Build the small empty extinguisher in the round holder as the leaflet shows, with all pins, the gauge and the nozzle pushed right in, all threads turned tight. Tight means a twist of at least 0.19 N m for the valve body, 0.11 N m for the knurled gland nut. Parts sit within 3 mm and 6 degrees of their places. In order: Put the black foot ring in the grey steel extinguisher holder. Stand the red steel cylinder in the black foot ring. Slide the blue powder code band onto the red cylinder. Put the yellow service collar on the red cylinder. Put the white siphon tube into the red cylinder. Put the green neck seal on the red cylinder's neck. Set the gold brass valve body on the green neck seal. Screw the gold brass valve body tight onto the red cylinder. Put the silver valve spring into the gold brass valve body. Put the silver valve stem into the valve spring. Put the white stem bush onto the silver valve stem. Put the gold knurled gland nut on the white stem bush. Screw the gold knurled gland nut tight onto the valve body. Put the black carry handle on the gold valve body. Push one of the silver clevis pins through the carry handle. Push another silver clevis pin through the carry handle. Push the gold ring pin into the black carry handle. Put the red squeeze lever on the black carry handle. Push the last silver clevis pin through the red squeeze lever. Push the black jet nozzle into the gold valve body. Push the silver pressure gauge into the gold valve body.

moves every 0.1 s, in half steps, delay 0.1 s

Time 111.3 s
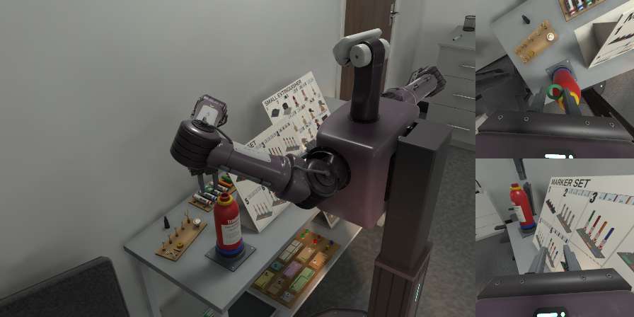C533 R539733587412534466464500593034e658658596 L465706521499600500594501535033e469621449

L551498473e504498482
L530510483e498504492
L514510492
L504506495
L502502496
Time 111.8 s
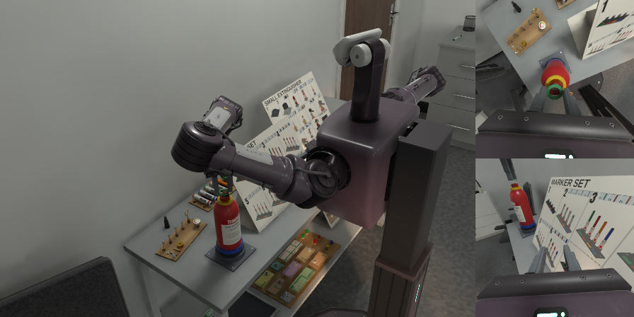C533 R539734587412535466464500593034e657658597 L475706517500600500594500535033e470619444

hold
hold
hold
L501502497
L502506499
L502508499
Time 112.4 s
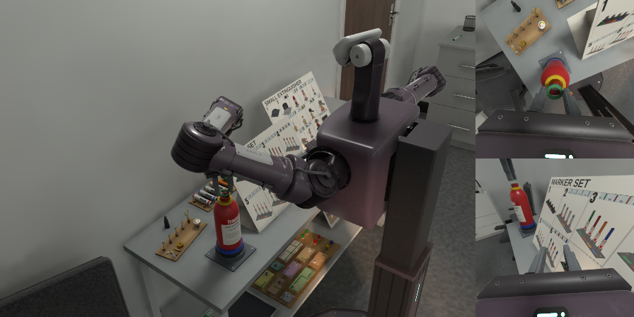C533 R539733587412535466464500593034e657658596 L475706517500600500594500535033e470620444

L502508499
L501506497
L501506497
L501504497
L501502497
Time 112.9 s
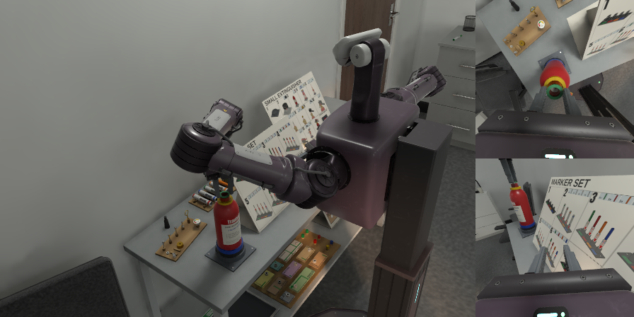C533 R539733587412535466464500593034e657658597 L475709517500600500594500535033e469621445

hold
hold
L501500497500500500511
hold
hold
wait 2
